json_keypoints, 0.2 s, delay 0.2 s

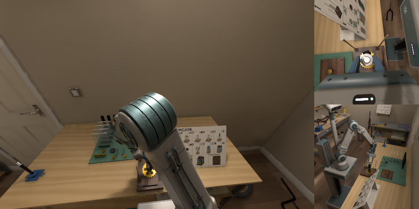R 373 165 204, 1 -50 -87, -100 -2 0, 38. Base. Camera 12 142 811, 83 -7 -55, -9 -100 0
{"arm": {"points": [371.7, 225.0, 308.2, 401.5, 165.6, 204.1, 343.7, 164.8, 204.2]}, "base": [0.0, 0.0, 0.000]}

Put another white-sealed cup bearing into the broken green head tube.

{"arm": {"points": [371.6, 225.2, 300.5, 396.3, 165.8, 196.5, 348.4, 165.0, 196.5]}}
